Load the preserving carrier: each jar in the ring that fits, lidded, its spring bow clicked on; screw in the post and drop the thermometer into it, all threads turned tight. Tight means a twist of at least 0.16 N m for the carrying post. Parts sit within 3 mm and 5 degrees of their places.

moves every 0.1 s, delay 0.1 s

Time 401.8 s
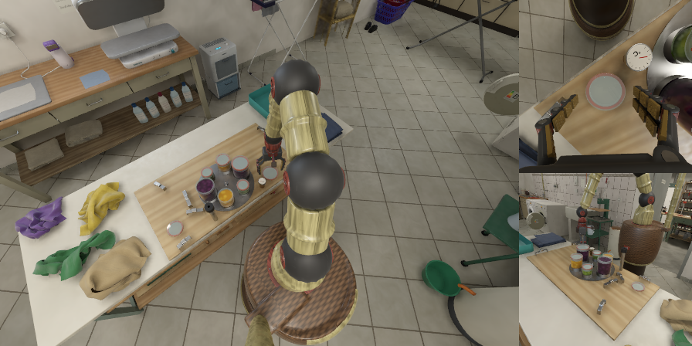C559 R514740403500600500401500489110e519578355

R499511498
R500510499
R500508499
R500505498
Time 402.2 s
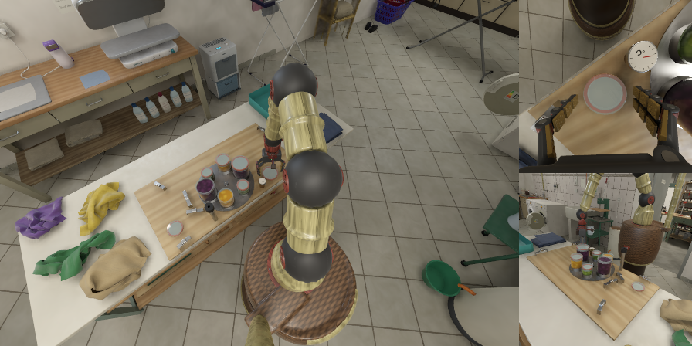C559 R514745403500600500401500489110e519581357

R500501498
hold
R500498499500500500470
R500499499
hold
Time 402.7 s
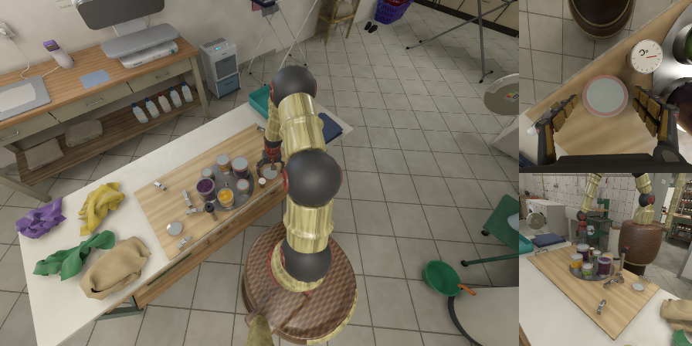C559 R514746403500600500401500489110e518583358

hold
hold
hold
hold
